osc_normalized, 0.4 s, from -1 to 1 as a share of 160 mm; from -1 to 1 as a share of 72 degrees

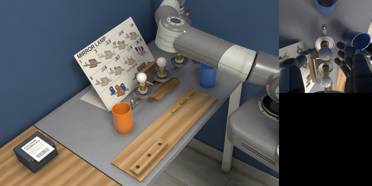R 668 -173 170, -4 -1 -100, -100 -7 4, 79, tips 0 -51 176, 30 43 178, 0 51 178, -30 44 178. Base. Camera -240 796 948, 62 -48 -62, -66 -74 -9

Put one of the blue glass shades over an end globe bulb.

[0.000, 0.000, 0.003, 0.000, 0.000, 0.000, -0.20, 0.000, 0.013, 0.005, 0.000, 0.022, -0.001, 0.000, -0.012, 0.004, 0.000, 0.014, -0.001, 0.000, 0.000, 0.000]
